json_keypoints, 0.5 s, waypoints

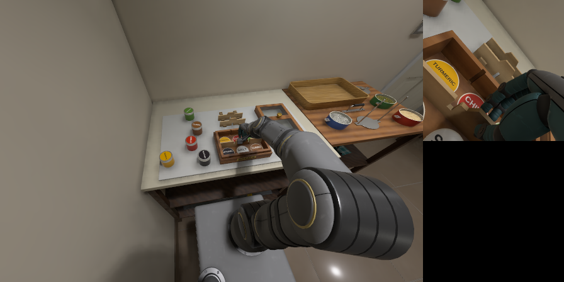R 412 -75 75, 5 -3 -100, 100 2 5, 13, tips 13 26 104, 20 52 106, 6 52 105. Base. Camera 14 145 587, 62 -11 -78, -18 -98 0
{"arm": {"points": [405.8, -71.6, 194.3, 395.0, -75.5, 73.7, 428.2, -74.9, 75.3], "thumb": [13.0, 25.8, 104.4], "index": [20.4, 51.6, 105.7], "middle": [5.7, 51.6, 105.4]}, "base": [0.0, 0.0, 0.000]}

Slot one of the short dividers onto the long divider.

{"arm": {"points": [411.4, -71.2, 212.3, 397.5, -75.2, 91.6, 436.9, -74.5, 93.4], "thumb": [13.1, 22.9, 104.4], "index": [20.5, 55.7, 105.7], "middle": [5.6, 56.5, 105.4]}, "base": [0.1, 0.2, 0.000]}
